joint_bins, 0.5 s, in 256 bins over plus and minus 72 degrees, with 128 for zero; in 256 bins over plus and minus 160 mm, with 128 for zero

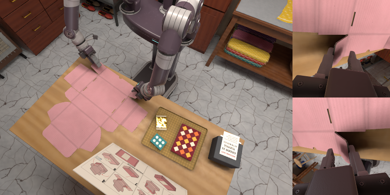R joints 13 27 42 86 48 44 -53, 431 -156 843, 0 52 -85, 0 -85 -52, 35. L joints 13 31 34 91 50 43 -56, 432 155 843, 0 -53 -85, 0 -85 53, 35. Torso joints 676. Base. Camera 724 433 1656, -34 -24 -91, -61 79 1

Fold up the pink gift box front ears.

98 121 120 140 109 105 172 94 99 121 120 139 109 105 172 94 128 128 128 128
